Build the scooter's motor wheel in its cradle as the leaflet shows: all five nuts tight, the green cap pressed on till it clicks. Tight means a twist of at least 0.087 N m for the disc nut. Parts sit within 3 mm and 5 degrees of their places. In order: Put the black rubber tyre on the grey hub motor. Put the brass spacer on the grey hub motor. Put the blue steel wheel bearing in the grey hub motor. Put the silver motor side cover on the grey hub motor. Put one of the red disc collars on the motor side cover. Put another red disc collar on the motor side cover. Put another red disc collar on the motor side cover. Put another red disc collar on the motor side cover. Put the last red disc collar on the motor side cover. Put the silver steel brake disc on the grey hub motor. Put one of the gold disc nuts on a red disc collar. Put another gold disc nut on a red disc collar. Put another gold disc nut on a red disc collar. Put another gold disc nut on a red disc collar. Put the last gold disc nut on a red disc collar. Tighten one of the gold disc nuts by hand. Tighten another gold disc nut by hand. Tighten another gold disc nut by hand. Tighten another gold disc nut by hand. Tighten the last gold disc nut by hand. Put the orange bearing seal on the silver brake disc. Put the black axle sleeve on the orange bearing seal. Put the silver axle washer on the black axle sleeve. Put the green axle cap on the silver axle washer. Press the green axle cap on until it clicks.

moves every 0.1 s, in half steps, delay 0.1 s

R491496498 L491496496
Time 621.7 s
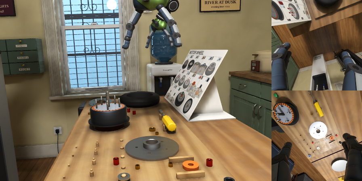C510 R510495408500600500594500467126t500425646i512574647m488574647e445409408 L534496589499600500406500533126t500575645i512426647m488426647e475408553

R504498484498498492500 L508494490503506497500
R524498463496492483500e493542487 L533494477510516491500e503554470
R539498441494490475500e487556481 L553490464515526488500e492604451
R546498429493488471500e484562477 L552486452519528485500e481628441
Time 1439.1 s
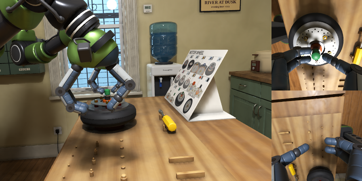C510 R481528354500600500401500490035t500474630i512526631m488525631e388499385 L474537446500600501600500496024t500521629i512479631m488480631e384499492

L494478501
L490472502
L490472501
L490480502
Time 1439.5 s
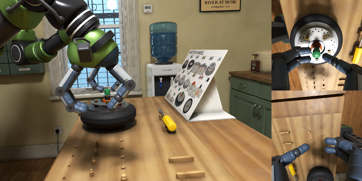C510 R481528354500600500401500490035t500474630i512526631m488525631e388499385 L473534446500600501600500496025t500521629i512479631m488480631e384499492

hold
hold
hold
L498500500
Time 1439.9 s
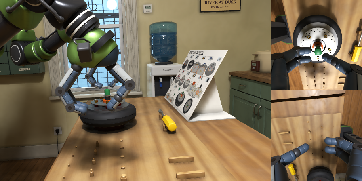C510 R481528354500600500401500490035t500474630i512526631m488525631e388499385 L472532446500600501600500496025t500521629i512479631m488480631e384499492

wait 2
Lt500496500i500505499m500505499
Lt500495500i500506499m500506499
Lt500495500
Lt500495500i500505500m500505500
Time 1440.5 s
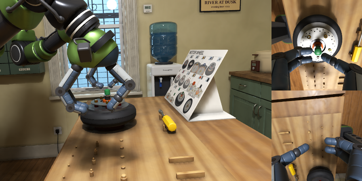C510 R481528354500600500401500490035t500474630i512526631m488525631e388499385 L472532446500600501600500496015t500517629i512484630m488485630e384499492

Lt500495500i500505500m500505500
Lt500495500i500505500m500505500
Lt500495500i500505500m500505500
Lt500495500i500505500m500505500
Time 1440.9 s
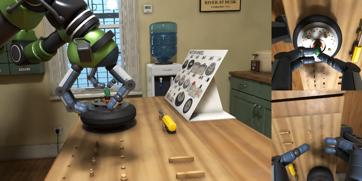C510 R481528354500600500401500490035t500474630i512526631m488525631e388499385 L472532446500600501600500496004t500511629i512490631m488490630e384499492

Lt500495500i500505500m500505500
Lt500496500i500505500m500504500
Lt500496497i500503498m500503498
L498502500t500490493i500507495m500508495
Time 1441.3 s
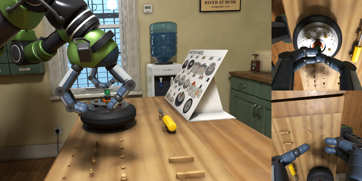C510 R481528354500600500401500490035t500474630i512526631m488525631e388499385 L472532446500600501600500496000t500506629i512495630m488495630e384499492

L498508500t500485488i500511492m500512492
L498512500t500486489i500512493m500512493
L499514502t500488491
L499514502t500491493i500508496m500509495
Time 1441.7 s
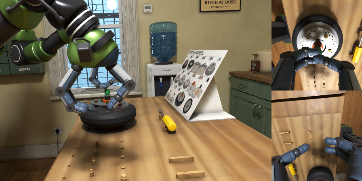C510 R481528354500600500401500490035t500474630i512526631m488525631e388499385 L472534446500600501600500496000t500501625i512498628m488498628e384499492

L497514503t500492495i500507497m500507496
L496514501
L496516501
L499516502
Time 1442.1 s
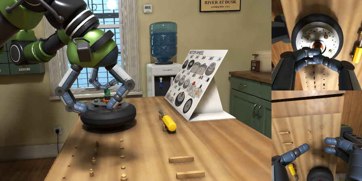C510 R480528354500600500401500490035t500474630i512526631m488525631e388499385 L472535446501600500600499496000t500500625i512498628m488498628e384499492

Lt500492495m500508496
Lt500491495i500508496m500509496
Lt500491494
hold
Lt500492495
L497510503t500494496i500506497m500506497
L497500503t500505502i500495501m500495501
L499492502t500516505i500486503m500484503
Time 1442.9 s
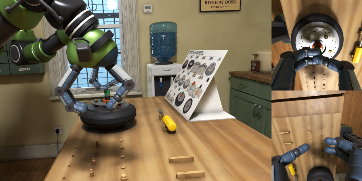C510 R480528354500600500401500490035t500474630i512526631m488525631e388499385 L472535446501600500600499496000t500500624i512498627m488499627e384499492

L500488502t500521505i500481503
L502486501t500521505m500485502
L502490501t500516503m500491501
L502492500t500505501
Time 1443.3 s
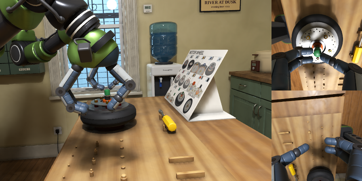C510 R481528354500600500401500490035t500474630i512526631m488525631e388499385 L473533446500600501600500496023t500521629i512480630m488482630e384499491

L502496500
L502500501t500498500
L500506502
L500512502
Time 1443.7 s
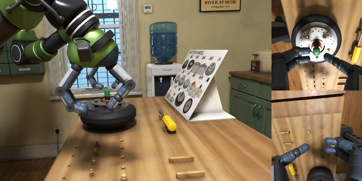C510 R481528354500600500401500490035t500474630i512526631m488525631e388499385 L473533446500600501600500496028t500524630i512478631m488478631e385499491

L498516500
L498516500
L498516500
L499514502
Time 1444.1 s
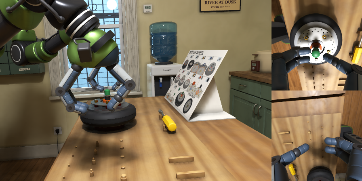C510 R481528354500600500401500490035t500474630i512526631m488525631e388499385 L474535446500600501600500496028t500523630i512478631m488478631e385499491

hold
hold
hold
hold
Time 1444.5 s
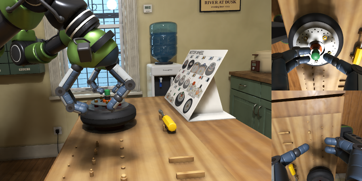C510 R481528354500600500401500490035t500474630i512526631m488525631e388499385 L474537446500600501600500496027t500523630i512479631m488478631e384499492

Lt500495500i500505500m500505500
hold
Lt500495500i500505500m500505500
Lt500495500i500505500m500505500
Lt500495500i500505500m500505500
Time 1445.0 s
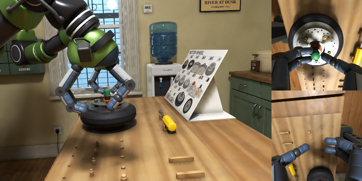C510 R481528354500600500401500490035t500474630i512526631m488525631e388499385 L474537446500600501600500496016t500517630i512484631m488484631e384499492

Lt500495500i500505500m500505500
Lt500499500i500501500m500501500
Lt500499498i500500499m500502498
L498500500
hold
Lm500502499
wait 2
L498496500
L498494500
L498490500
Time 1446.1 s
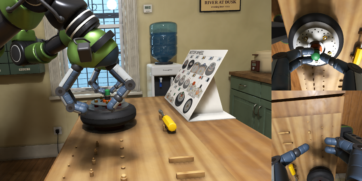C510 R481528354500600500401500490035t500474630i512526631m488525631e388499385 L474537446500600501600500496013t500515629i512486630m488485631e384499492

L498490500
hold
hold
Lt500499500
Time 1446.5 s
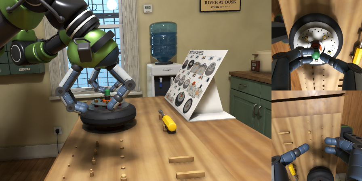C510 R481528354500600500401500490035t500474630i512526631m488525631e388499385 L474536446500600501600500496013t500515629i512486630m488485631e384499492

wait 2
Lm500501500
Lt500500499m500501500
Lt500502500i500498500m500498500
Lt500503500i500497500m500497500
Lt500504500i500495500m500495500
Lt500508500i500492500m500492500
Lt500515501i500485501m500485500
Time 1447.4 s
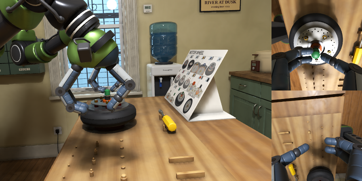C510 R481528354500600500401500490035t500474630i512526631m488525631e388499385 L474536446500600501600500496020t500519629i512482630m488481631e384499491

Lt500519508i500483507m500482507
Lt500514508i500487507
Li500492506
hold
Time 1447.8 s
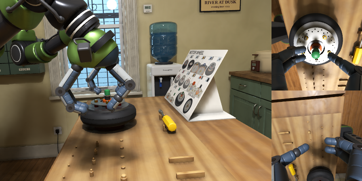C510 R481528354500600500401500490035t500474630i512526631m488525631e388499385 L474536446500600501600500496057t500538636i512464637m488463637e384499491

Lm500499501
L498486500
L498466500
L495448514500494500500
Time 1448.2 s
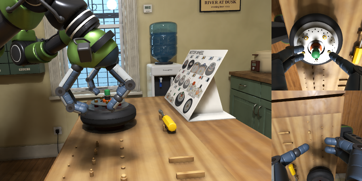C510 R481528354500600500401500490035t500474630i512526631m488525631e388499385 L474534446500600501600500496060t500539637i512462639m488462639e385499491

L490438535500482500500
L483444562500470500500
L478458586500460500500
L474474601500454500500
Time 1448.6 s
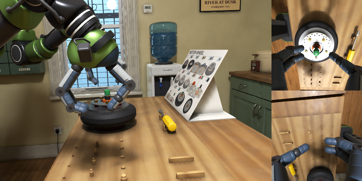C510 R481528354500600500401500489035t500474630i512526631m488525631e388499385 L472525454500600500600500509060t500539637i512462639m488462639e384499492

L472484608500452500500
L472492610500452500500
L473494612502452500500
L472498610502452500500
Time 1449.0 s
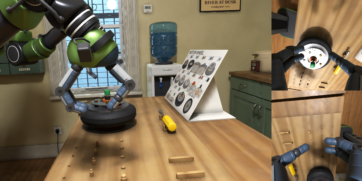C510 R481528354500600500401500490035t500474630i512526631m488525631e388499385 L468523471500600500594500535060t500539637i512462639m488462639e377499496

L472498610502452500500
L472500610502452500500
L473500612502452500500
L474502610500452500500
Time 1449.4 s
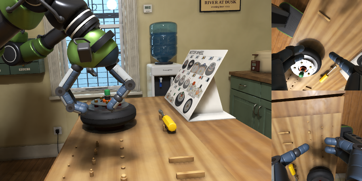C510 R481528354500600500401500490035t500474630i512526631m488525631e388499385 L464523489501600500581500559060t500539637i512462639m488462639e371499498

L474502608500452502500
L477502588502460501500
L485502555502474500500
L492500525502488500500
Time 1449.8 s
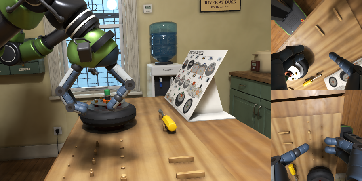C510 R481528354500600500401500490035t500474630i512526631m488525631e388499385 L460524504500600500565500576060t500539637i512462639m488462639e368499497

hold
hold
hold
hold
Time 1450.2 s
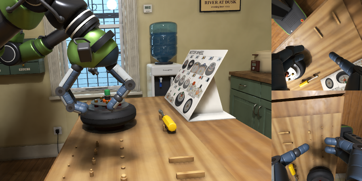C510 R481528354500600500401500489035t500474630i512526631m488525631e388499385 L460524505500600500563500577060t500539637i512462639m488462639e368499497

hold
hold
hold
hold
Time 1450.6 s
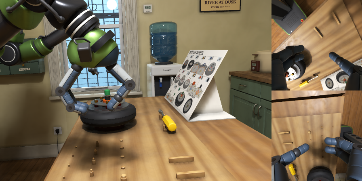C510 R481528354500600500401500489035t500474630i512526631m488525631e388499385 L460524505500600500563500577060t500539637i512462639m488462639e368499497

hold
hold
hold
hold
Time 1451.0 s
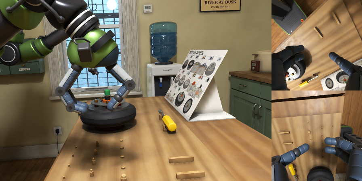C510 R481528354500600500401500489035t500474630i512526631m488525631e388499385 L460524505500600500563500577060t500539637i512462639m488462639e368499497

done
